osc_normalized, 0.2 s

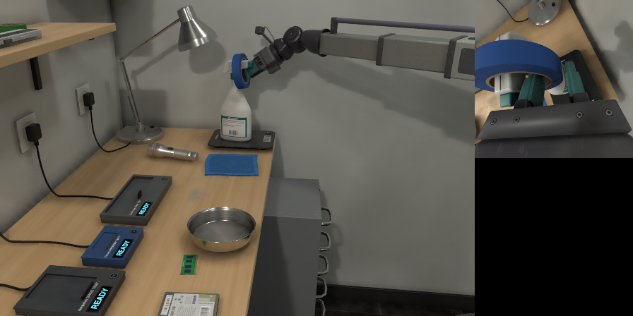R 686 -589 244, 77 -27 -58, -46 -86 -21, 33. Base. Camera 895 901 553, -10 -92 -38, -99 11 0

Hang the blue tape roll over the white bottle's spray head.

[-0.107, 0.051, 0.000, 0.003, -0.001, 0.000, 0.29, 0.000, 0.000, 0.000]
